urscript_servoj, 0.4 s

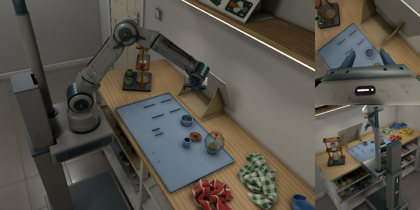R joints 11 31 -27 91 53 70 68, 604 -160 281, 34 47 -81, 81 -59 -1, 75. Torso joints 602. Base. Camera -140 -964 1024, 43 65 -63, 86 -51 7
servoj([0.1854, 0.5470, -0.4653, 1.5912, 0.9302, 1.2243, 1.1954])
rq_move(81)
set_torso([0.602])
set_base([0.000, 0.000, 0.0000])

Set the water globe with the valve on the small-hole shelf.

servoj([0.4446, 0.7882, -0.4261, 1.3179, 0.9973, 1.3897, 1.0596])
set_base([0.000, 0.000, -0.0004])
